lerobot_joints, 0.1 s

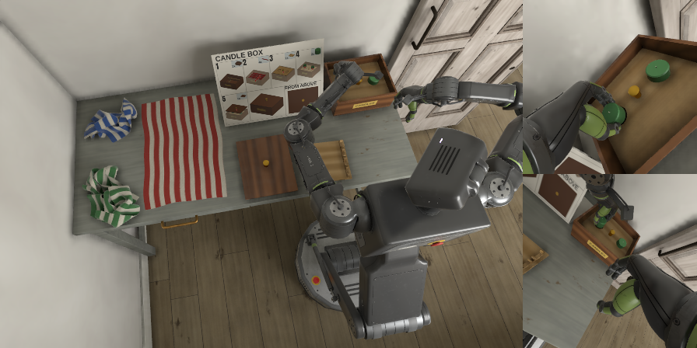R joints 102 49 -85 126 -100 89 -109, 402 -144 1011, -20 -2 -98, 97 10 -20, 55, tips 15 12 124, 24 82 126, 6 82 125, -10 40 66, -22 39 60. L joints 75 10 -72 67 46 -68 42, 639 -12 905, 2 -1 -100, -97 25 -3, 37, tips 15 -20 124, 24 -72 126, 6 -72 125, -10 -43 56, -22 -42 51. Torso joints 380. Base. Camera -146 454 2052, 36 -5 -93, -17 -98 -2
{"right_j1.pos": 101.5, "right_j2.pos": 48.8, "right_j3.pos": -84.7, "right_j4.pos": 125.7, "right_j5.pos": -99.6, "right_j6.pos": 88.6, "right_j7.pos": -109.0, "right_grip.pos": 58, "right_thumb_x.pos": 15.4, "right_thumb_y.pos": 11.7, "right_thumb_z.pos": 124.2, "right_index_x.pos": 24.2, "right_index_y.pos": 82.2, "right_index_z.pos": 125.7, "right_middle_x.pos": 5.8, "right_middle_y.pos": 81.7, "right_middle_z.pos": 125.4, "right_ring_x.pos": -9.7, "right_ring_y.pos": 40.0, "right_ring_z.pos": 66.0, "right_little_x.pos": -21.5, "right_little_y.pos": 38.6, "right_little_z.pos": 59.6, "left_j1.pos": 75.4, "left_j2.pos": 9.9, "left_j3.pos": -72.0, "left_j4.pos": 67.4, "left_j5.pos": 45.7, "left_j6.pos": -68.3, "left_j7.pos": 42.5, "left_grip.pos": 39, "left_thumb_x.pos": 15.2, "left_thumb_y.pos": -20.2, "left_thumb_z.pos": 124.5, "left_index_x.pos": 23.5, "left_index_y.pos": -72.4, "left_index_z.pos": 125.6, "left_middle_x.pos": 6.3, "left_middle_y.pos": -72.4, "left_middle_z.pos": 125.2, "left_ring_x.pos": -10.0, "left_ring_y.pos": -43.2, "left_ring_z.pos": 55.8, "left_little_x.pos": -22.0, "left_little_y.pos": -41.9, "left_little_z.pos": 50.9, "t1.pos": 379.7, "forward.pos": 0.0, "left.pos": 0.0, "turn_left.pos": 0.0}

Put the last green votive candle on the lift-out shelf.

{"right_j1.pos": 101.5, "right_j2.pos": 48.8, "right_j3.pos": -84.7, "right_j4.pos": 125.7, "right_j5.pos": -99.6, "right_j6.pos": 88.6, "right_j7.pos": -109.0, "right_grip.pos": 58, "right_thumb_x.pos": 15.4, "right_thumb_y.pos": 11.6, "right_thumb_z.pos": 124.2, "right_index_x.pos": 24.2, "right_index_y.pos": 81.6, "right_index_z.pos": 125.7, "right_middle_x.pos": 5.8, "right_middle_y.pos": 81.8, "right_middle_z.pos": 125.4, "right_ring_x.pos": -9.8, "right_ring_y.pos": 39.9, "right_ring_z.pos": 65.7, "right_little_x.pos": -21.3, "right_little_y.pos": 38.5, "right_little_z.pos": 59.5, "left_j1.pos": 74.6, "left_j2.pos": 10.0, "left_j3.pos": -72.1, "left_j4.pos": 67.4, "left_j5.pos": 45.1, "left_j6.pos": -67.7, "left_j7.pos": 42.7, "left_grip.pos": 24, "left_thumb_x.pos": 16.5, "left_thumb_y.pos": -34.1, "left_thumb_z.pos": 121.7, "left_index_x.pos": 22.6, "left_index_y.pos": -65.4, "left_index_z.pos": 124.4, "left_middle_x.pos": 6.3, "left_middle_y.pos": -65.3, "left_middle_z.pos": 123.1, "left_ring_x.pos": -10.2, "left_ring_y.pos": -43.5, "left_ring_z.pos": 55.6, "left_little_x.pos": -21.6, "left_little_y.pos": -41.9, "left_little_z.pos": 50.9, "t1.pos": 379.7, "forward.pos": 0.0, "left.pos": -0.1, "turn_left.pos": 0.0}
